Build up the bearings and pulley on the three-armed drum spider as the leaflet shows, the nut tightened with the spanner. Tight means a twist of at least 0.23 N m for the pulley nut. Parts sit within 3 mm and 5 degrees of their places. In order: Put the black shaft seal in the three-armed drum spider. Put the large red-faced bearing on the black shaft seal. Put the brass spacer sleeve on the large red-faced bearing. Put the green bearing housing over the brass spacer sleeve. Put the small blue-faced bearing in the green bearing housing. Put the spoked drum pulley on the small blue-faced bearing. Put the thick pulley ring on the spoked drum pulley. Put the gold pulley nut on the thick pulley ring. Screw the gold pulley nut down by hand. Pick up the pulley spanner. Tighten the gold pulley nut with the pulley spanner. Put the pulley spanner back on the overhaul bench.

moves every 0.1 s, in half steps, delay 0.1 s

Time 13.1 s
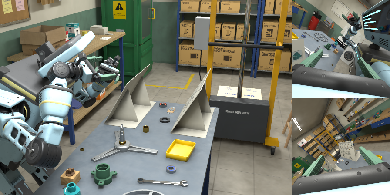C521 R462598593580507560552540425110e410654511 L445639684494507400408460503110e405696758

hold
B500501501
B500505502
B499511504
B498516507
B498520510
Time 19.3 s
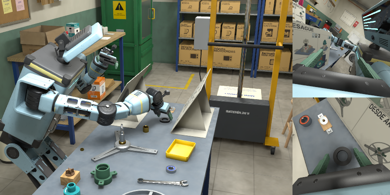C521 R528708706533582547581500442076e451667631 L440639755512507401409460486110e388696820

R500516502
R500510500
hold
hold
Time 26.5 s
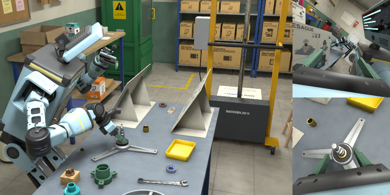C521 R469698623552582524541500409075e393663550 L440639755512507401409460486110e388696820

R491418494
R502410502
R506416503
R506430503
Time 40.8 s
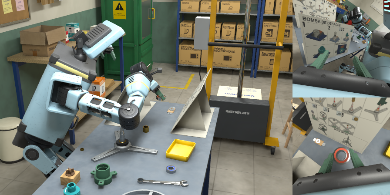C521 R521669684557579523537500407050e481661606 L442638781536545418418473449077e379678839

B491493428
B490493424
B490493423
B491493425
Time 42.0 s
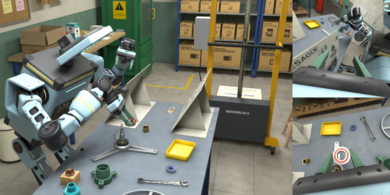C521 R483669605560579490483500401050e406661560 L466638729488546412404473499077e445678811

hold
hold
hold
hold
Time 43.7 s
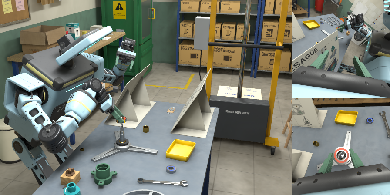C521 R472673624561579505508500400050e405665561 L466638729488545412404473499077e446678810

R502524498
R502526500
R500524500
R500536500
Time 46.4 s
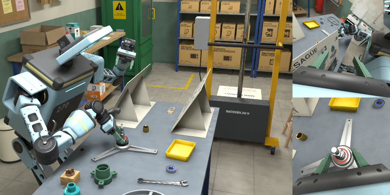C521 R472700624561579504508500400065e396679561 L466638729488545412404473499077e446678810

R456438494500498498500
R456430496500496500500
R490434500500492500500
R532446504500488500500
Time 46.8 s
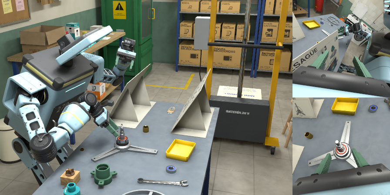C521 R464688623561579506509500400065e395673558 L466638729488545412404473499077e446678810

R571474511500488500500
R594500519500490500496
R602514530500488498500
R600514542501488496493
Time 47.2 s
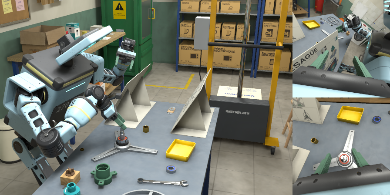C521 R477682625560579511517500401062e403669562 L466638729488546412404473499077e446678810

R591516559501488494500
R578516575501486494495e557500557
R559516590501486494500
R542514599501486494496
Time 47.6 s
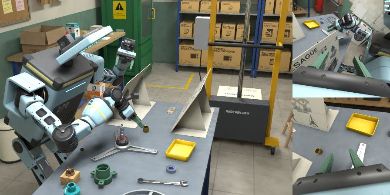C521 R497685637561577517527500404050e416670573 L466638729488546412404473499077e446678810

R520514607501488496500
R503514608500488498500
R493522596500490498500
R490534578500492498500
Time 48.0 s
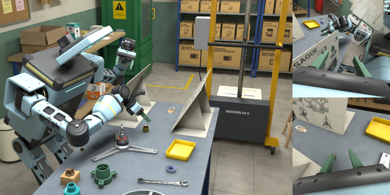C521 R502688659561576523536500407046e426671587 L466638729488546412404473499077e446678810

R491540549500494500500
R496538522500494500500
R499532506
R500522502
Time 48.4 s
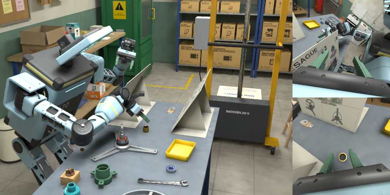C521 R501696671560576526541499409046e428675594 L466638729488545412404473499077e446678810

R498512500
hold
hold
hold
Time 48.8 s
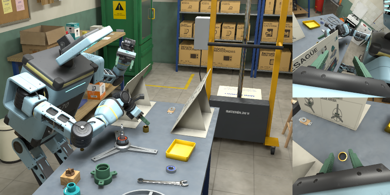C521 R501699671560576527541499409046e427677594 L466638729488545412404473499077e446678810

R502514500
R504528501
R502534500
R500532500
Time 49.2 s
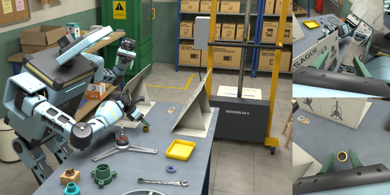C521 R501703671560576527541500409046e427679594 L466638729488545412404473499077e446678810

R500530500
R500524500
R500514500
hold
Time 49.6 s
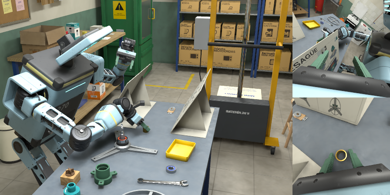C521 R501709671560576527541499409046e425682594 L466638729488545412404473499077e446678810

hold
R500500502502500500472
hold
hold
hold
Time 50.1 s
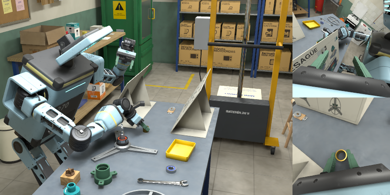C521 R501709671560576527541500409032e425682594 L466638729488545412404473499077e446678810

hold
hold
R497470493500502500500
R493440484500506500500
R478428462500512500500
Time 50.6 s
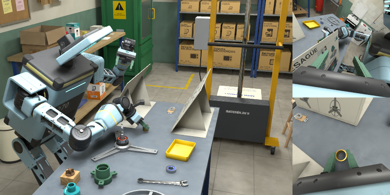C521 R501704670560575527540500408032e425681594 L466638729488545412404473499077e446678810

R462432438498514500500
R453434423500514500500e477470437
R452438416500514500500e471470434
R450442416500516500500e468472438
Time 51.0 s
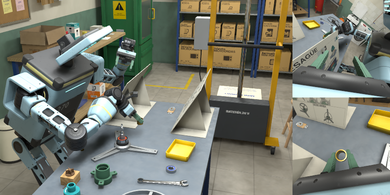C521 R492690657563575520531500405032e423675584 L466638729488545412404473499077e446678810

R450442416500516502500
R450440416500516502500
R452442416500516500500
R453448421500514500500
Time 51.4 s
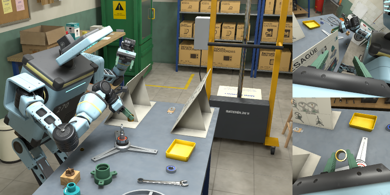C521 R481677639565575513519500402032e415669571 L466638729488545412404473499077e446678810

R458456430500512502500
R469480446498512502500
R480504464498510500500
R489518482500506500500
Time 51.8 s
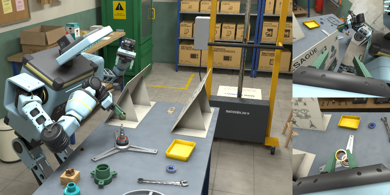C521 R473670625565575506510500401032e407665562 L466638729488545412404473499077e446678810

R497516493
R500512498500502500500
R500504500
hold
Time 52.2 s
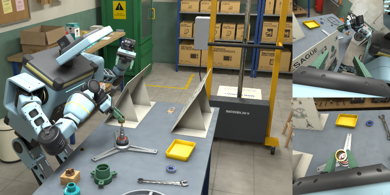C521 R472673624566575505508500400032e404667561 L466638729488545412404473499077e446678810

hold
R500500500
R500502500
R502516498
R502532498
R500544498
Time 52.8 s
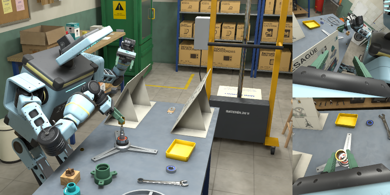C521 R472675624566575505508500400032e403668561 L466638729488545412404473499077e446678810

R500550500
R500546500
R500536500
R500530500
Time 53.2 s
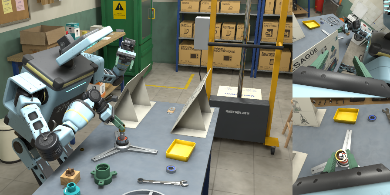C521 R472685624566575505508500400032e400674561 L466638729488545412404473499077e446678810

R500526500
R500524500
R500526500
R500528500
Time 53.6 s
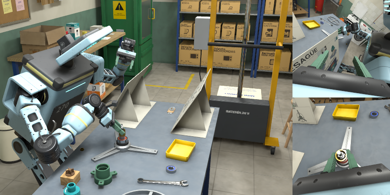C521 R472691624566575505508500400032e397677561 L466638729488545412404473499077e446678810

R500524500e490504496
R500514500e494500497
hold
hold
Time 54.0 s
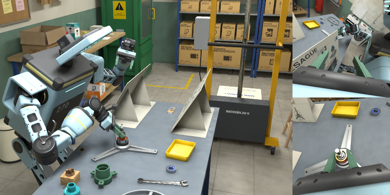C521 R472694624566575505508500400032e396678560 L466638729488545412404473499077e446678810

R500504500500500502514
R500502500
R500500500
hold
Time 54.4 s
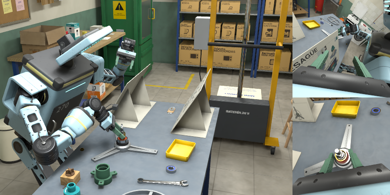C521 R472695624565576505508500400046e396679561 L466638729488545412404473499077e446678810

hold
hold
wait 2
R484480499
R465460494
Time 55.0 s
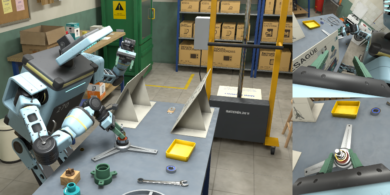C521 R472694624565576505508500400046e396678561 L466638729488545412404473499077e446678810

R453450478500502502500
R453452457499506504500
R464470427501506506500
R481492399501506506507
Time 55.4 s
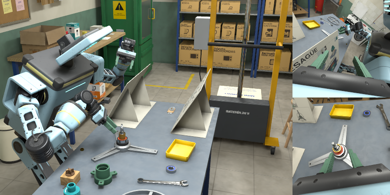C521 R462684617564576503505500400046e392673556 L466638729488545412404473499077e446678810

R489504388499508504500
R492506387499508504508e406470467
R491504389499506506500
R491502389499508506508
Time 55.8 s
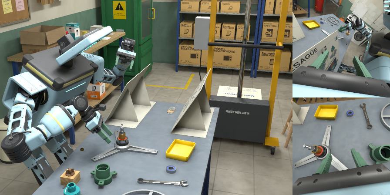C521 R460684593561579500500500400061e372668548 L466638729488545412404473499077e446678810

R491506389499508504500
R493504389499506504503
R492504397501506504500
R494504410501506504500
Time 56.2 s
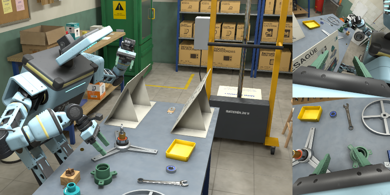C521 R457685569558581497495500400072e357662545 L466638729488545412404473499077e446678810

R494512430499506504500
R496516453
R498518475500504502500
R500516490
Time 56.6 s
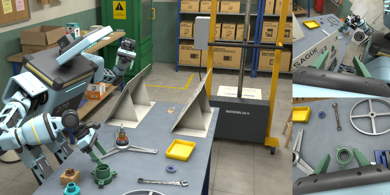C521 R456688556556582496492500400072e351660545 L466638729488545412404473499077e446678810

R500510498
hold
hold
R500516500
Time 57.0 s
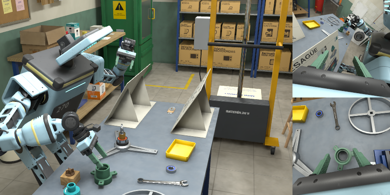C521 R456690555556583495491500400072e351661545 L466638729488545412404473499077e446678810

R502532500
R502542500
R502544502
R500544500
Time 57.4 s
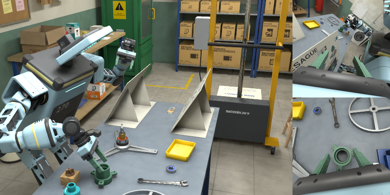C521 R456697555556583495491500400072e350662545 L466638729488545412404473499077e446678810

R500538500e496502501
R500522500
hold
R500502500
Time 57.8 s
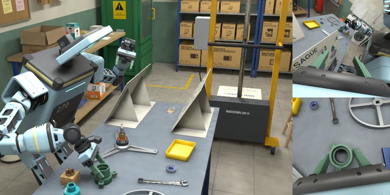C521 R456703555556583495491500400072e350663546 L466638729488545412404473499077e446678810

R500500500500500500472
hold
hold
hold
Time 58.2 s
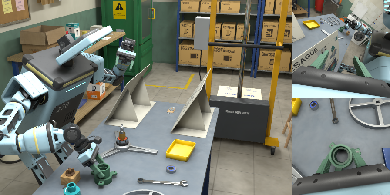C521 R456703555556583495491500400059e350663546 L466638729488545412404473499077e446678810

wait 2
R500472502
R500440502
R503406507498498498500
R503392519498496498500
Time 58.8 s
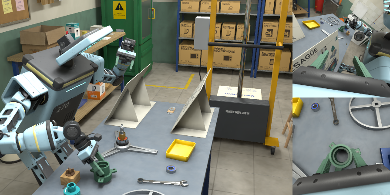C521 R456698555555583495491500400059e350662546 L466638729488546412404473499077e446678810

R506402546500494498500
R512424571500492500500
R517450590500490500500
R520464603500490498500
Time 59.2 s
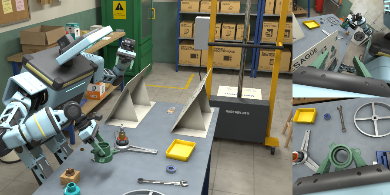C521 R458679564555583497495500400059e358660545 L466638729488546412404473499077e446678810

R520468605500490498500e576502509
R520464605500488498500e583496515
R520464603500488498500e586492519
R522464603500490500500e595490527
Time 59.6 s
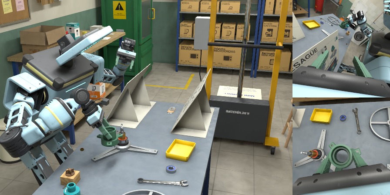C521 R462672586556583502503500400059e375660547 L466638729488546412404473499077e446678810

R522466603500490500500e596486533
R522466603500490498500e591484538
R522472595500490498500e582484541
R520478583500492498500e570486541
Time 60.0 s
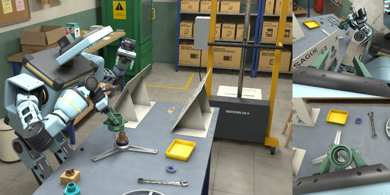C521 R468666609556583506510500401059e395658553 L466638729488546412404473499077e446678810

R516496562500492500500e547496531
R509508542500494500500e527504519
R502516521500496500500e509510508
R501512508e502510502
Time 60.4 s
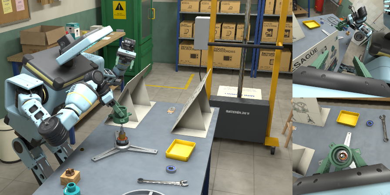C521 R472665623555583508516500401059e407657560 L466638729488546412404473499077e446678810

R500506502e498506498
Re496502497
R498496500
hold
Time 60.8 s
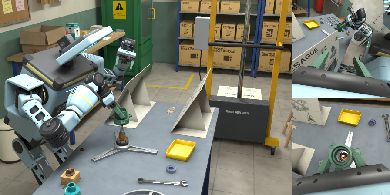C521 R472667624555583509517500401059e407658561 L466638729488546412404473499077e446678810

R498498500
R500506500500498498500
R500514500
R500516498
R500516498
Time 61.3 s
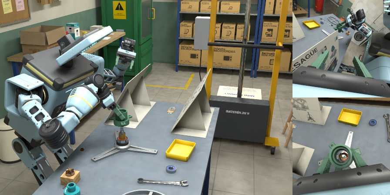C521 R472669624556583510517500402059e406659560 L466638729488545412404473499077e446678810

R498530500
R498544500
R500554500
R500556500
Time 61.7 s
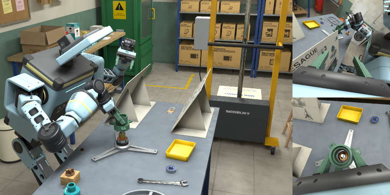C521 R472676624556583510517500402059e404664560 L466638729488545412404473499077e446678810

R498544502
R498530502
R498520500
R498520500
